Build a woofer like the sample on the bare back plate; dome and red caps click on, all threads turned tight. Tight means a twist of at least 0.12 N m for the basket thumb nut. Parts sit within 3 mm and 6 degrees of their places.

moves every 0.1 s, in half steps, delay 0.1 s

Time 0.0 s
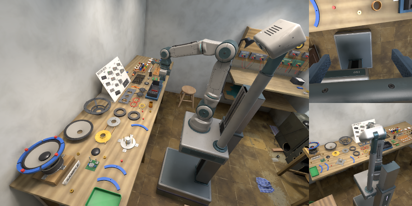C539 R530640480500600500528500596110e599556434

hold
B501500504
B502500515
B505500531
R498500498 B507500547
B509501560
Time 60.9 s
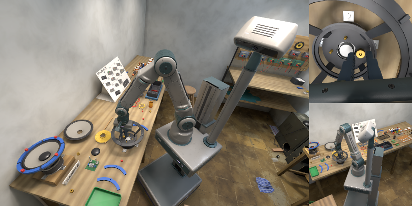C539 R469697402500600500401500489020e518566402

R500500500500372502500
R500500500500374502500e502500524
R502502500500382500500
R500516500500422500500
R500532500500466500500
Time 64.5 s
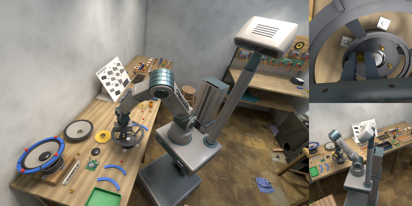C539 R469702402500600499600500495014e514577367

R502502504502628500500
R502502504502628500500
R502502504502628500500
R502502504502628500500
R502502504502628498500e494548445
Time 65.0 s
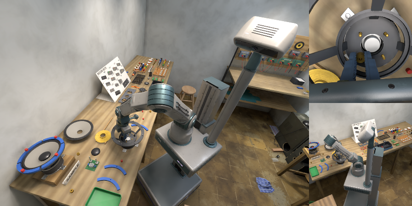C539 R469702402499600500540500408014e514586353

R502502504500628498500
R502502504500602500510
R502502504502554500506
hold
R502502500500502498500
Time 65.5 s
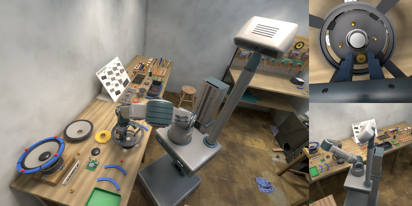C539 R469702403499600500462500407020e513593346

R502490500500474500500
R500472502500426500500e518466524
R500466502500388500500
R500480502500374498500
R500494500500372498500
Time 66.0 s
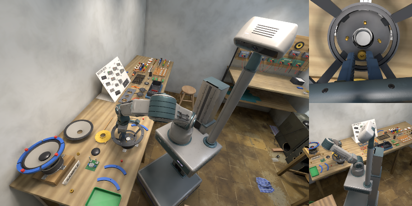C539 R469697403500600500514500401020e517584352

R498500500500370500500
R498500498500370500500
R498500500500372500500
R498500500500372500500e502472552
R500498500500372500500
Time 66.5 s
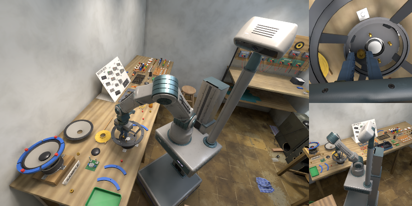C539 R469697403500600500595500470020e518575367

R500500498500372498500
R500500498500372498500
R500500500500374500500
R500498500498374500500
R500498498500372500500
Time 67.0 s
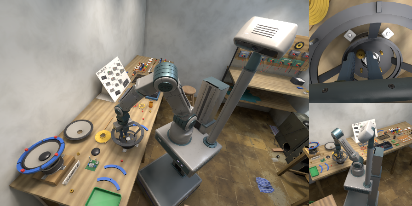C539 R469697403500600500569500572020e518569380

R498500498500372500500
R500500498500372500500
R502500500500372500500e499492532
R502500500500372500500
R502500500500372500500
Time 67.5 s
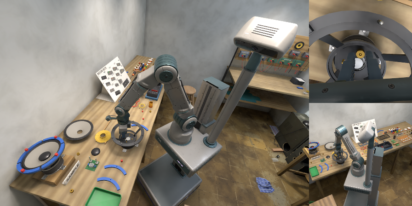C539 R469697402500600500466500594020e518567390

R500500500500372500500
R500500500500372500500
R500500500502372500500
R500498500500374500500
R500500500500374500500
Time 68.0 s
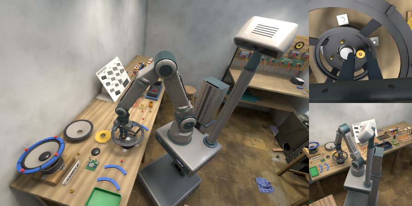C539 R469697402500600500401500510020e518566399

R500500500500372500500
R500500500500372500500
R500498500500372500500
R500510502500400502500e494504520
R500528500500446500500
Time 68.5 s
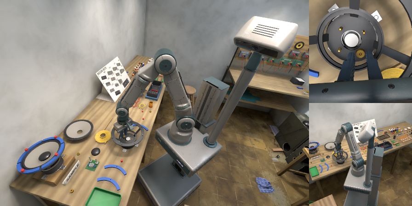C539 R469697402500600500446500416020e518566406

R502532500500484500500
R500520500
hold
hold
hold
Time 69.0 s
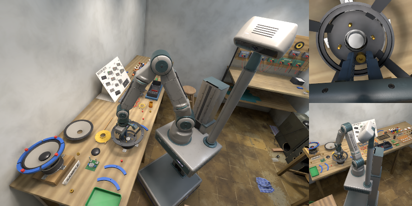C539 R469702403500600500458500409020e514568406

R500500500500500500480
hold
hold
hold
R502500500500508500500
R502500500500544500500
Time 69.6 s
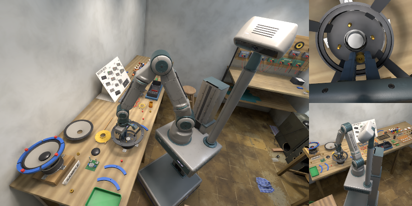C539 R469702402500600500457500410014e514568406

R502500500500582500500
R502500500500606500500
R502500500500610500500
R500500500498610500500
R500500500498610500500
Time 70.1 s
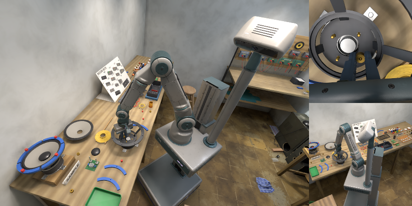C539 R469702402500600500407500463014e515568400

R500500500500610500500
R500500500500610498500
R500500500500610498500e499506460
R500500500500610500500
R500500500500610500500
